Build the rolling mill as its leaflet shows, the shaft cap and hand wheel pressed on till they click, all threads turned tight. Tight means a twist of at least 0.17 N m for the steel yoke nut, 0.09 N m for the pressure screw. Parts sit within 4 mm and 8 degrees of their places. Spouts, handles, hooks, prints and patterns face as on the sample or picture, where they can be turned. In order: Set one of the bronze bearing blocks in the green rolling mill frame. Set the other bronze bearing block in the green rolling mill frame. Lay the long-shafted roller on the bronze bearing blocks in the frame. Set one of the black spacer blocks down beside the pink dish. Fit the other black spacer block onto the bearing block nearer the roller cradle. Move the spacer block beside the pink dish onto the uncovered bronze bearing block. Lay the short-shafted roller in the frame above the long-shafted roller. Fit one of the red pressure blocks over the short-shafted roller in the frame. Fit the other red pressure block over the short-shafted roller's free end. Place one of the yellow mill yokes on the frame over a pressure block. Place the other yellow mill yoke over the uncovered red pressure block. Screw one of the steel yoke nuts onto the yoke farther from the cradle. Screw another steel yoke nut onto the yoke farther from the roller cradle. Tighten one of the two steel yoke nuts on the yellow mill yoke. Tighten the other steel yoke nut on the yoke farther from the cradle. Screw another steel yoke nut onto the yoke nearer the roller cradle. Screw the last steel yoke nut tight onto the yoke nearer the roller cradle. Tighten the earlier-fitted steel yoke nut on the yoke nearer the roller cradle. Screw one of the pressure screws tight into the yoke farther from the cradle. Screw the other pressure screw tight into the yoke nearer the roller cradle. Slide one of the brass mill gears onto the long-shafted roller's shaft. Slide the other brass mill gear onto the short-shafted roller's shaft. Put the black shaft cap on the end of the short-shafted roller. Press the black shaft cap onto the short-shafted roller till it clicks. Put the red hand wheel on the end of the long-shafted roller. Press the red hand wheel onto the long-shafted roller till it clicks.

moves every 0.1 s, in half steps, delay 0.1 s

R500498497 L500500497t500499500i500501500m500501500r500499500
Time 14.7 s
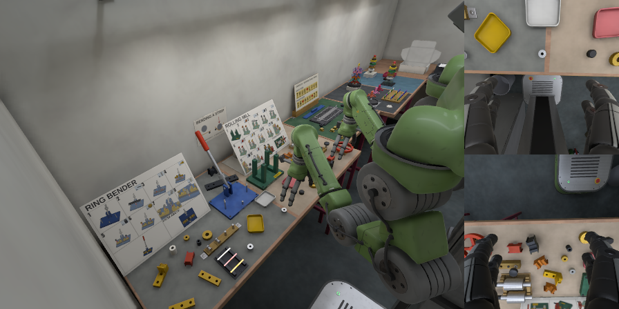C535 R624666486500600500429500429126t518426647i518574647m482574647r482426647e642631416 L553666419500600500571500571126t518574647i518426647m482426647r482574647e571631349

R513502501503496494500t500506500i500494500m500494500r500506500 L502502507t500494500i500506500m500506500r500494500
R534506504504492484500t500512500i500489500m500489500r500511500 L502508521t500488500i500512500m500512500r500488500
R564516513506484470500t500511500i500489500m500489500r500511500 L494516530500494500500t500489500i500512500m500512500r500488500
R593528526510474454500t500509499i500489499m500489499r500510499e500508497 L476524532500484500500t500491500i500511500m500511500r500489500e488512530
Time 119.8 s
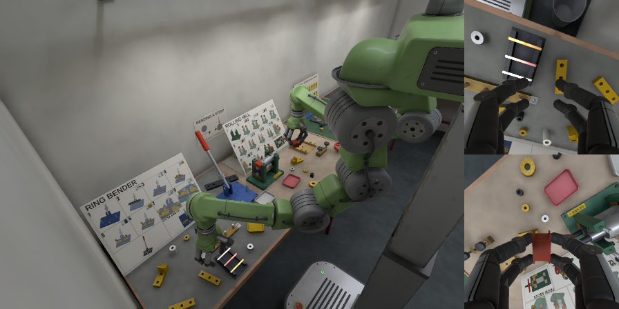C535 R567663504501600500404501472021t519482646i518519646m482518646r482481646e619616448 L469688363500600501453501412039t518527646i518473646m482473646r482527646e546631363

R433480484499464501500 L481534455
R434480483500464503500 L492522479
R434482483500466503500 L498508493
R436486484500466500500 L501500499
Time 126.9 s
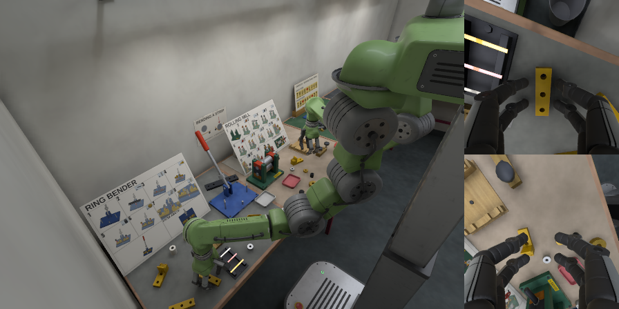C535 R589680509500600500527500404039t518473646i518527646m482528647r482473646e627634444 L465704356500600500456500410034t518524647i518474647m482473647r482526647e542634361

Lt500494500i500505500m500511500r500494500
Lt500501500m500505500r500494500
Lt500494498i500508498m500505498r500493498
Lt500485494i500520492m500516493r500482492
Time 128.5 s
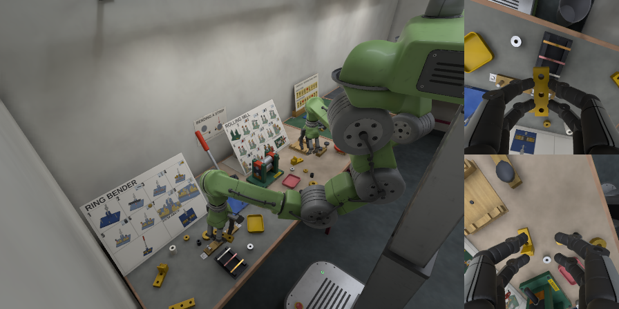C535 R589680509500600500527500404039t518473646i518527646m482528647r482473646e627634444 L480678383499600499450499413016t518515646i518483646m482484646r482516646e553629365

L552468597501506499500
L552470597501506499500
L552472597501506499500
L552474597501506499500
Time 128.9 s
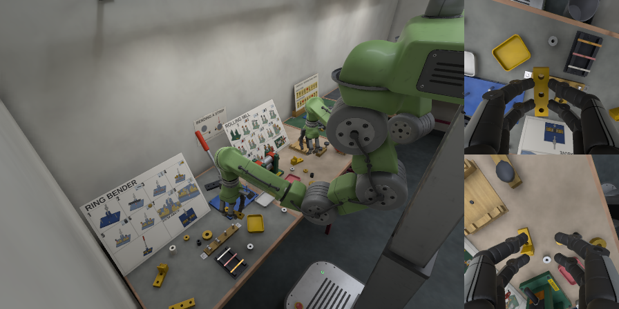C535 R589680509500600500527500404039t518473646i518527646m482528647r482473646e627634444 L490672404500600499446499416016t518515646i518483646m482484646r482516646e555628367

L552476597503506500500
L552476597503506500500
L553478599501508499500
L553478599501508499500
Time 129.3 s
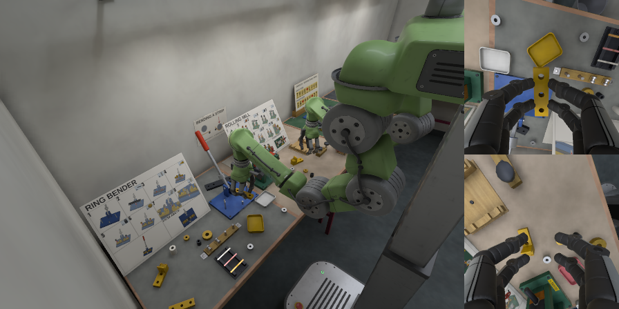C535 R589680509500600500527500404039t518473646i518527646m482528647r482473646e627634444 L501667425500600500443499418016t518515646i518483646m482484646r482516646e554627372

L553480599501506499500
L550482599503506500500e488482554
L552482600503506500500e491476557
L553482599503506500500e491480563
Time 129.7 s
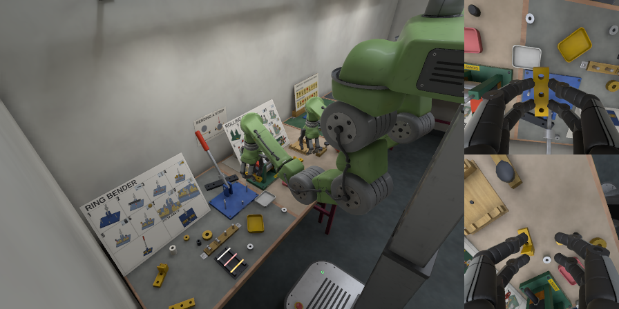C535 R589680509500600500527500404039t518473646i518527646m482528647r482473646e627634444 L512663446500600499439499421016t518515646i518483646m482484646r482516646e551624382

L555484597501506499500e493486570
L552486597501508499500i500532483m500530484r500471486e496484572
L552486600503508500500e500478574
L552488600503506500500
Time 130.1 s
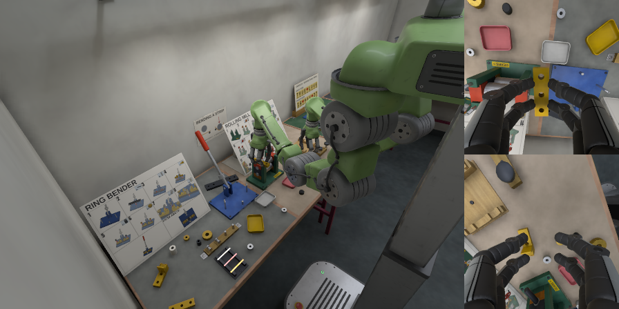C535 R589680509500600500527500404039t518473646i518527646m482528647r482473646e627634444 L523661467500600499435499424016t518515646i518483646m482484646r482516646e550620396

L553490599503506500500
L550494596503506500500
L549500592503506500500
L541504576503506500500
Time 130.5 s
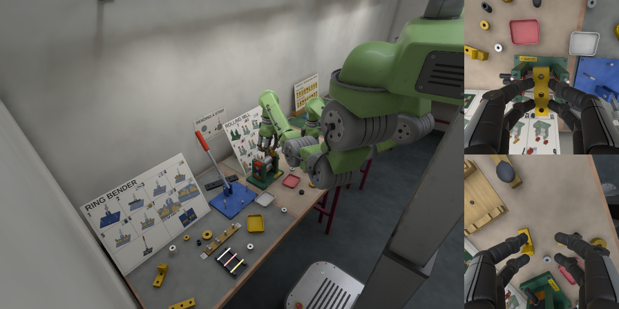C535 R589680509500600500527500404039t518473646i518527646m482528647r482473646e627634444 L534660488500600499432499427016t518515646i518483646m482484646r482516646e551615413

L527510553
L515512528503502500500
hold
hold
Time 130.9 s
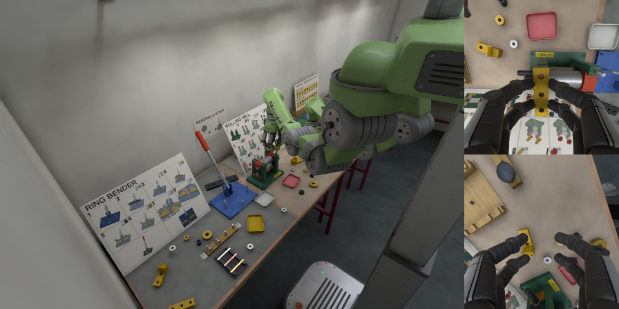C535 R589680509500600500527500404039t518473646i518527646m482528647r482473646e627634444 L539663498500600499430499429016t518515646i518483646m482484646r482516646e553611423

hold
hold
hold
hold
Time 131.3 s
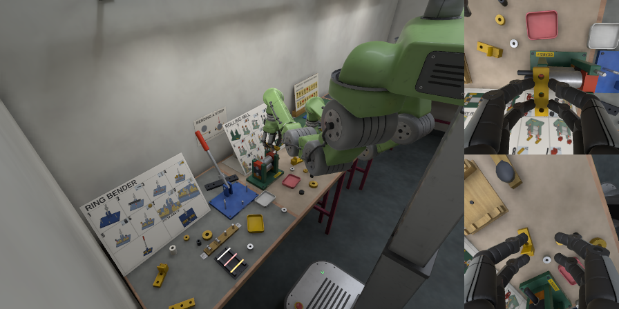C535 R589680509500600500527500404039t518473646i518527646m482528647r482473646e627634444 L539663498500600500430500429016t518515646i518483646m482484646r482516646e553611423

L497498497
hold
hold
hold
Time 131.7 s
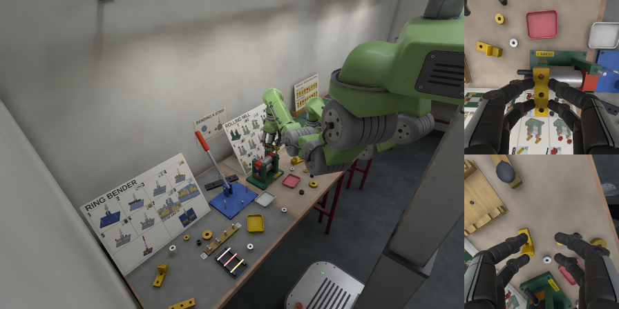C535 R589680509500600500527500404039t518473646i518527646m482528647r482473646e627634444 L538663498500600500430500429016t518515646i518483646m482484646r482516646e553611423

L503498494500504500500
L501500493500508500500
L500508494
L501514496
L501522496
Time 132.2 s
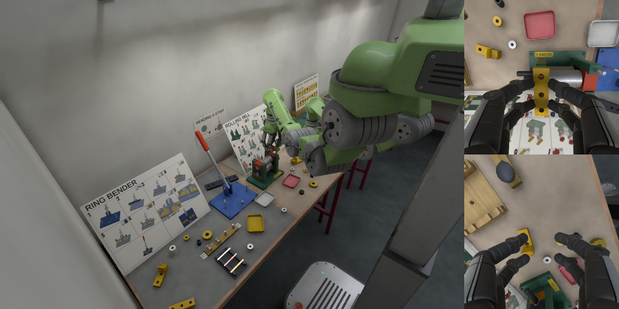C535 R589680509500600500527500404039t518473646i518527646m482528647r482473646e627634444 L539664498500600500427500431016t518515646i518483646m482484646r482516646e553611422

L500524497
L500524497
L500516497
L500508497
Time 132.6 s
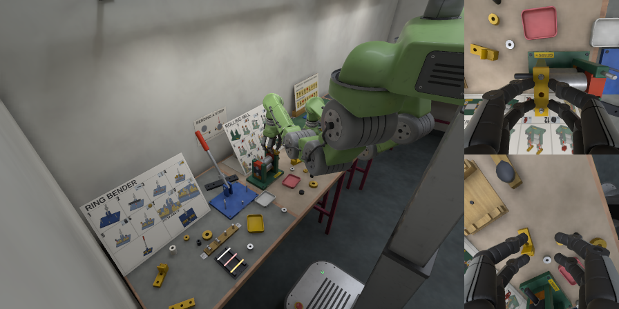C535 R589680509500600500527500404039t518473646i518527646m482528647r482473646e627634444 L539669498500600500427500431016t518515646i518483646m482484646r482516646e553613422

L500500497
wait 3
L500498497t500483492i500525488m500523489r500478490
Lt500494498i500509497m500508497r500492498
Lt500501500i500499500m500499500r500501500
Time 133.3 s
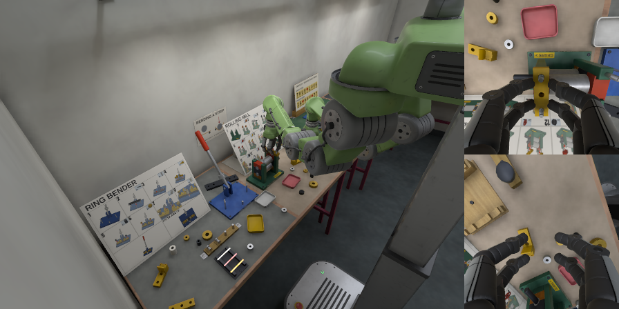C535 R589680509500600500527500404039t518473646i518527646m482528647r482473646e627634444 L539670498500600500427500431016t518515646i518483646m482484646r482517646e553614422

Lt500501500i500499500m500499500r500501500
Lt500501500i500499500m500499500r500501500
Lt500502500i500498500m500499500r500502500
Lt500506500i500495500m500495500r500505500
Lt500509500i500491500m500491500r500509500
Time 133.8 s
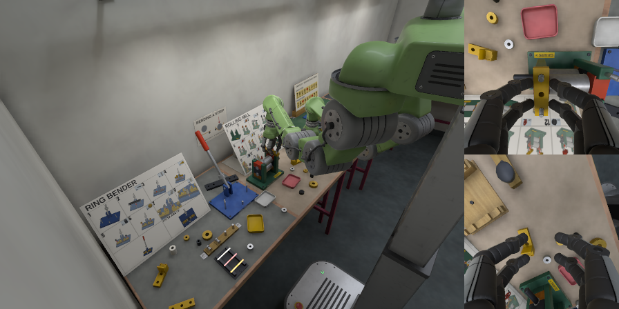C535 R589680509500600500527500404039t518473646i518527646m482528647r482473646e627634444 L539670498500600500427500431023t518519647i518480647m482481646r482520646e553614422

Li500494500r500507500
Lm500495500
hold
hold
L501496496
